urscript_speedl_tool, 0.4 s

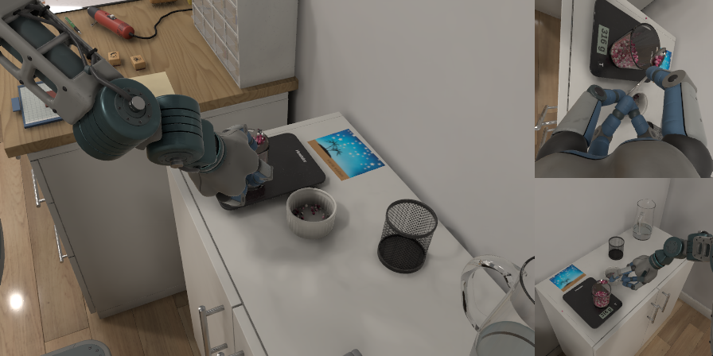R -29 596 641, 32 79 52, 95 -24 -21, 0, tips 0 -9 156, 62 0 162, 0 10 157, 8 0 142. Camera 709, 1 68 73, 100 -1 0

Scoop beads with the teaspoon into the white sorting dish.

speedl(in_tool([-0.087, 0.127, -0.017, -0.09, -0.07, 0.13]), a=5)
rq_move(254)
set_thumb([0.000, 0.000, 0.000])
set_index([0.000, 0.000, 0.000])
set_middle([0.000, 0.000, 0.000])
set_ring([0.000, 0.000, 0.000])
